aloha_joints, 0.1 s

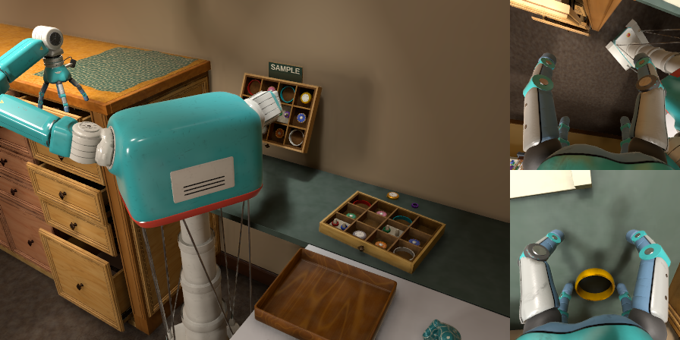R joints 59 46 -77 77 77 -69 66, 500 -275 17, 0 1 -100, 93 -38 0, 111, tips 0 -62 123, 62 0 123, 0 62 123, -62 0 124. L joints 98 76 -60 106 -63 110 -31, 385 291 462, 0 0 -100, 0 -100 0, 126, tips 0 73 123, 73 0 123, 0 -73 123, -73 0 123. Torso joints 535. Base. Camera -1199 375 1021, 77 -39 -50, -46 -89 -2
[1.710, 1.320, -1.039, 1.848, -1.099, 1.912, -0.548, 1.00, 0.000, 0.073, 0.123, 0.073, 0.000, 0.123, 0.000, -0.073, 0.123, -0.073, 0.000, 0.123, 1.027, 0.798, -1.337, 1.339, 1.337, -1.203, 1.150, 0.88, 0.000, -0.062, 0.123, 0.062, 0.000, 0.123, 0.000, 0.062, 0.123, -0.062, 0.000, 0.124, 0.535, 0.000, 0.000, 0.000]

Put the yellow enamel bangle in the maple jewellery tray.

[1.710, 1.320, -1.039, 1.848, -1.099, 1.912, -0.549, 1.00, 0.000, 0.073, 0.123, 0.073, 0.000, 0.123, 0.000, -0.073, 0.123, -0.073, 0.000, 0.123, 1.027, 0.799, -1.337, 1.340, 1.336, -1.203, 1.152, 0.87, 0.000, -0.059, 0.123, 0.061, 0.000, 0.123, 0.000, 0.062, 0.123, -0.061, 0.000, 0.123, 0.535, 0.000, 0.000, 0.000]
